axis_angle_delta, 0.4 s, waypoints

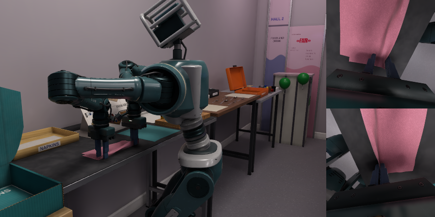R 231 -30 860, -1 0 -100, 94 -34 -1, 2. L 310 146 854, 0 0 -100, -94 35 0, 29. Base. Camera -184 1163 1263, 22 -96 -19, -97 -23 0

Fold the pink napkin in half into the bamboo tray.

right position: 0.0 0.0 0.0; gripper: 0.0
left position: -0.5 0.2 -0.2; rotation: -0.31 0.95 0.00 0.2; gripper: 1.6
base: 0.0 0.0 0.0
